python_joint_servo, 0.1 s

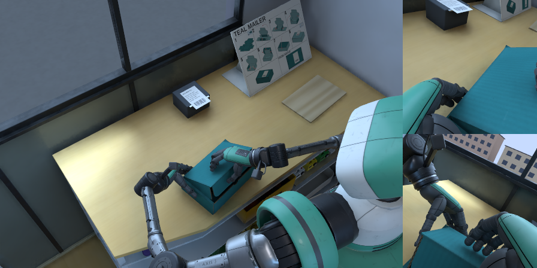R joints 55 20 -81 108 14 -52 69, 412 166 134, 9 40 -91, 83 47 29, 51, tips 16 12 124, 21 78 126, 4 78 125, -13 79 121, -28 81 109. L joints 26 56 -35 81 108 -57 -8, 463 251 61, -35 -62 -70, -93 33 17, 96, tips 15 12 123, 21 -107 124, 4 -106 126, -12 -107 122, -28 -105 102. Torso joints 300. Base. Camera -179 516 1205, 56 -26 -78, -43 -90 0
right.servo_j([0.953, 0.357, -1.417, 1.889, 0.243, -0.907, 1.212])
right.gripper.move(0.051)
right.move_thumb(0.016, 0.012, 0.124)
right.move_index(0.021, 0.078, 0.126)
right.move_middle(0.004, 0.078, 0.125)
right.move_ring(-0.013, 0.079, 0.121)
right.move_little(-0.028, 0.081, 0.109)
left.servo_j([0.454, 0.977, -0.606, 1.421, 1.879, -1.001, -0.146])
left.gripper.move(0.096)
left.move_thumb(0.015, 0.012, 0.123)
left.move_index(0.021, -0.107, 0.124)
left.move_middle(0.004, -0.106, 0.126)
left.move_ring(-0.012, -0.107, 0.122)
left.move_little(-0.028, -0.105, 0.102)
torso.move(0.300)
base.move(0.000, 0.000, 0.000)

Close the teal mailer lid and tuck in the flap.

right.servo_j([0.929, 0.361, -1.421, 1.879, 0.198, -0.878, 1.223])
right.gripper.move(0.036)
right.move_thumb(0.014, 0.018, 0.124)
right.move_index(0.021, 0.077, 0.125)
left.servo_j([0.456, 0.975, -0.607, 1.417, 1.879, -1.004, -0.148])
left.move_index(0.021, -0.105, 0.124)
left.move_middle(0.004, -0.106, 0.125)
left.move_little(-0.028, -0.104, 0.102)
